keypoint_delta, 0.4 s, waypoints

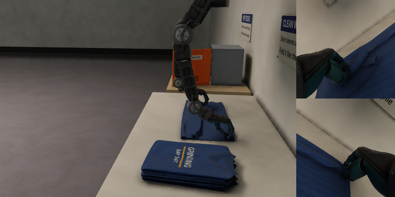R 393 597 1417, 33 94 -5, 93 -34 -14, 0, tips 17 47 121, 22 60 126, 4 55 125, -12 53 122. L 361 588 1901, 34 94 -5, -93 35 15, 0, tips 17 -46 121, 22 -60 126, 4 -55 124, -12 -54 122. Base. Camera 1419, 0 27 96, 100 0 0

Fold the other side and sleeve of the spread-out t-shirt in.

R501496499462510506508500499t497480504i499506499m500511500r500513500 L500495500464511507508500499t498519504i499494500m500490502r500488500 B500500500
